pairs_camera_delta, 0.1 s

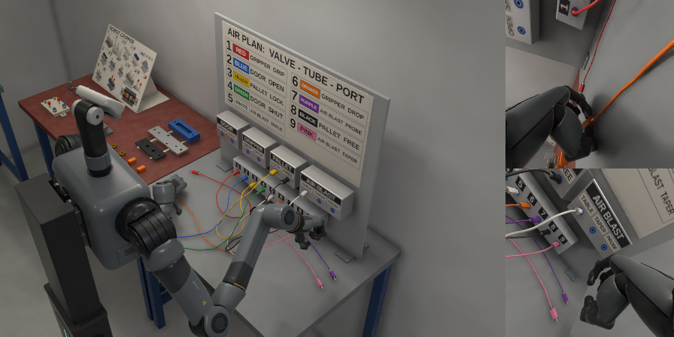R 189 234 1772, 27 81 52, 68 -54 50, 9, tips 17 29 107, 26 64 109, 6 44 74, -13 40 67. L -316 99 2214, -36 36 86, -58 64 -51, 3, tips 17 -31 106, 25 -57 107, 6 -45 64, -13 -42 57. Base. Camera 1485, 0 -77 -63

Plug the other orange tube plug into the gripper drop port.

R: position x=+17 y=+51 z=+21 rotation rx=+4.5 ry=+7.7 rz=+13.5 thumb thumb_x=+0 thumb_y=+0 thumb_z=+0 index index_x=+0 index_y=+0 index_z=+0 middle middle_x=+0 middle_y=+0 middle_z=+0 ring ring_x=+0 ring_y=+0 ring_z=+0 | L: position x=-1 y=+2 z=+3 rotation rx=+8.0 ry=-4.4 rz=+5.4 grip=-3 thumb thumb_x=+1 thumb_y=-3 thumb_z=+0 index index_x=+0 index_y=+2 index_z=+0 middle middle_x=+0 middle_y=-1 middle_z=+0 ring ring_x=+0 ring_y=+0 ring_z=+0 | base forward=+0 left=+0 turn_left=+0.0
